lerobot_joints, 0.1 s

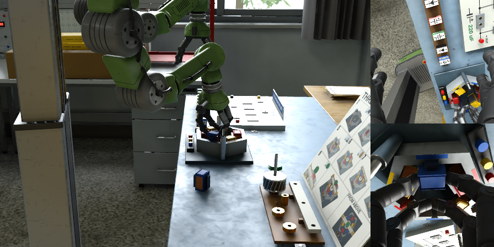R joints -45 -7 26 83 148 106 54, 386 118 83, 16 19 -97, -74 67 1, 27, tips 18 -21 146, 18 22 146, -18 4 141, -18 -6 141. L joints 38 -21 79 57 115 154 -132, 390 442 241, 0 0 -100, 88 -48 0, 126, tips 18 74 147, 18 -74 147, -18 -74 147, -18 74 147. Torso joints 807. Base. Camera 41 -1186 574, 17 93 -33, 98 -18 0
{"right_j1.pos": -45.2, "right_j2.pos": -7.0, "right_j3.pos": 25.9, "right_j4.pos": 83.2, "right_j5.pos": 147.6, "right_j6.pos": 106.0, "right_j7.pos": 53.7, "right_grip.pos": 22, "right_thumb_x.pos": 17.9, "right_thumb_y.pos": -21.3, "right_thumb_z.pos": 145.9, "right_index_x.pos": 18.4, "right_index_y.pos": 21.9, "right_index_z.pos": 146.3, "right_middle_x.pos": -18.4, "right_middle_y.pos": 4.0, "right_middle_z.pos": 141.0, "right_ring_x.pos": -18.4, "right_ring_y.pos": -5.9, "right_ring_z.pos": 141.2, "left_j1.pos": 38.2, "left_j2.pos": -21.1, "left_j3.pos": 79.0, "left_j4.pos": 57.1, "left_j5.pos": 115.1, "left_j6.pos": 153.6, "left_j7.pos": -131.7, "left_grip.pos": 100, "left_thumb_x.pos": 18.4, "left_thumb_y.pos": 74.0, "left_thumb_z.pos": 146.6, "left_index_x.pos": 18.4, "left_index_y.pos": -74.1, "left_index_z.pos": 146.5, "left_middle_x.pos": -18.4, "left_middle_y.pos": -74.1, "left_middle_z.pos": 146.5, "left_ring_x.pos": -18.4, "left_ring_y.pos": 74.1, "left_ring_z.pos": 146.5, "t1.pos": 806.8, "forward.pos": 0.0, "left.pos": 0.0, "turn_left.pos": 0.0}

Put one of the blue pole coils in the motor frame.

{"right_j1.pos": -45.4, "right_j2.pos": -6.7, "right_j3.pos": 25.3, "right_j4.pos": 82.8, "right_j5.pos": 148.1, "right_j6.pos": 105.0, "right_j7.pos": 54.3, "right_grip.pos": 10, "right_thumb_x.pos": 18.7, "right_thumb_y.pos": 6.6, "right_thumb_z.pos": 132.3, "right_index_x.pos": 19.4, "right_index_y.pos": -19.0, "right_index_z.pos": 124.3, "right_middle_x.pos": -18.4, "right_middle_y.pos": -18.6, "right_middle_z.pos": 127.0, "right_ring_x.pos": -18.4, "right_ring_y.pos": 16.5, "right_ring_z.pos": 127.2, "left_j1.pos": 38.2, "left_j2.pos": -21.2, "left_j3.pos": 79.0, "left_j4.pos": 57.1, "left_j5.pos": 115.1, "left_j6.pos": 153.6, "left_j7.pos": -131.7, "left_grip.pos": 100, "left_thumb_x.pos": 18.4, "left_thumb_y.pos": 74.0, "left_thumb_z.pos": 146.6, "left_index_x.pos": 18.4, "left_index_y.pos": -74.1, "left_index_z.pos": 146.5, "left_middle_x.pos": -18.4, "left_middle_y.pos": -74.1, "left_middle_z.pos": 146.5, "left_ring_x.pos": -18.4, "left_ring_y.pos": 74.1, "left_ring_z.pos": 146.5, "t1.pos": 806.9, "forward.pos": 0.0, "left.pos": 0.0, "turn_left.pos": 0.0}
